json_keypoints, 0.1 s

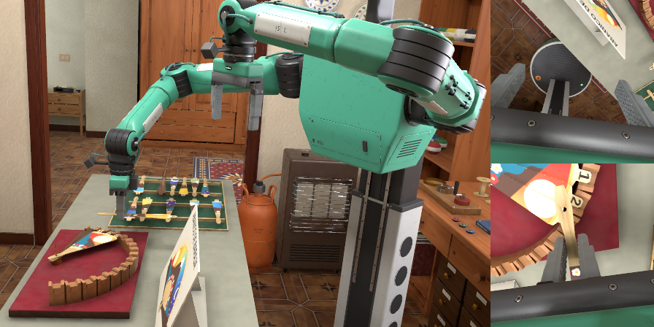R 529 -430 108, 0 0 -100, -62 -78 0, 15. L 498 -8 460, 0 0 -100, 0 -100 0, 110. Base. Camera 1213 806 672, -65 -70 -27, -74 66 7
{"right": {"points": [529.2, -429.9, 228.3, 540.1, -416.1, 108.3, 518.5, -443.2, 108.2]}, "left": {"points": [498.3, -8.2, 580.4, 498.3, -73.2, 460.4, 498.3, 56.8, 460.4]}, "base": [0.0, 0.0, 0.000]}

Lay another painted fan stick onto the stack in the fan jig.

{"right": {"points": [587.5, -413.4, 229.0, 592.7, -404.2, 109.0, 584.3, -422.4, 109.0]}, "left": {"points": [498.5, -8.0, 580.2, 498.5, -73.1, 460.3, 498.4, 56.9, 460.1]}, "base": [0.0, -0.1, 0.000]}
